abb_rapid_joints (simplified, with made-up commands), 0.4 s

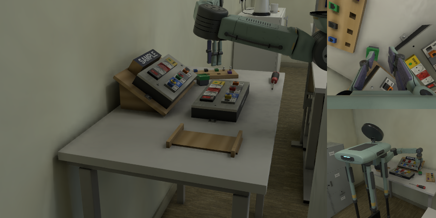R joints -5 102 83 97 77 96 48, 590 -364 111, -1 1 -100, -62 78 1, 36. Torso joints 618. Base. Camera 495 1167 464, 18 -92 -35, -98 -19 -1
MoveAbsJ [-4.6,101.7,82.8,96.6,76.8,96.0,48.2], v10, fine, tool0;
g_MoveTo 36.2;
Set_torso [618.2];
Set_base [0.0,0.0,0.0];

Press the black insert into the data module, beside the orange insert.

MoveAbsJ [14.8,99.8,87.2,70.6,81.5,95.8,71.6], v300, fine, tool0;
Set_base [-0.1,0.0,0.0];
